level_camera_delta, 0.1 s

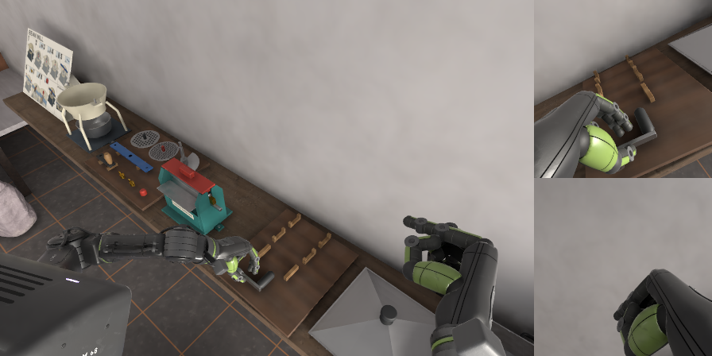R 167 350 279, -40 19 90, 87 -22 44, 0, tips 21 45 81, 17 48 125, 6 43 74, -10 40 67, -22 39 60. L -77 789 490, 24 96 -14, -67 6 -74, 18, tips 15 -31 124, 24 -63 125, 6 -64 126, -10 -40 66, -21 -39 60. Camera 837, -2 68 73, 100 3 0

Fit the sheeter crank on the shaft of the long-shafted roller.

R500500500t501500500i500500500m500501501r500500500l500499500 L500512499500500500499t500499500i500500500m500501500r500500500l500500500
